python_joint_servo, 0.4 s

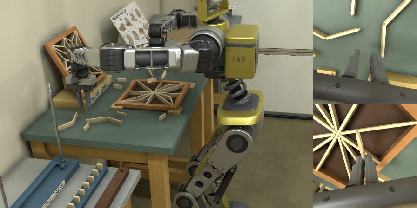R joints 78 40 -81 132 -97 95 41, 305 -104 64, 1 4 -100, 77 -64 -1, 5. L joints 100 35 -110 81 -80 79 -48, 518 204 62, -1 2 -100, 100 -3 -1, 22. Torso joints 373. Base. Camera -248 1648 815, 28 -86 -43, -96 -28 -6
right.servo_j([1.360, 0.696, -1.414, 2.301, -1.691, 1.658, 0.711])
right.gripper.move(0.005)
left.servo_j([1.753, 0.619, -1.913, 1.420, -1.395, 1.380, -0.843])
left.gripper.move(0.022)
torso.move(0.373)
base.move(0.000, 0.000, 0.000)

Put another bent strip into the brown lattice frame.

right.servo_j([1.306, 0.464, -1.464, 2.391, -1.780, 1.711, 1.492])
right.gripper.move(0.000)
left.servo_j([1.689, 0.584, -1.913, 1.196, -1.375, 1.361, -0.765])
